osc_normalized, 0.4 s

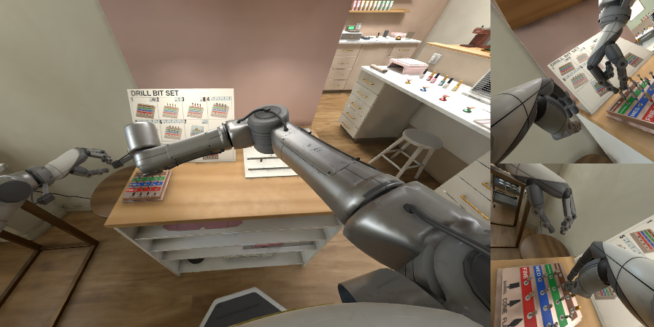R 644 247 53, 6 4 -100, 82 57 7, 0, tips 17 40 135, 18 61 136, 7 47 74, -11 44 66. L 669 382 76, 47 -33 -82, -67 47 -57, 15, tips 16 -35 134, 24 -66 136, 6 -66 135, -11 -67 131. Base. Head -14 45. Camera 134 -16 517, 68 -17 -71, -24 -97 0

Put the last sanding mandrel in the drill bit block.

[0.000, 0.000, 0.000, 0.000, 0.000, 0.000, 0.93, -0.002, -0.028, 0.001, 0.000, 0.030, 0.001, 0.000, 0.000, 0.000, 0.000, 0.000, 0.000, 0.000, 0.000, 0.000, 0.000, 0.000, 0.000, 0.72, 0.000, 0.000, 0.000, 0.000, 0.000, 0.000, 0.000, 0.000, 0.000, 0.000, 0.000, 0.000, 0.000, 0.000, 0.000, 0.000, 0.000]
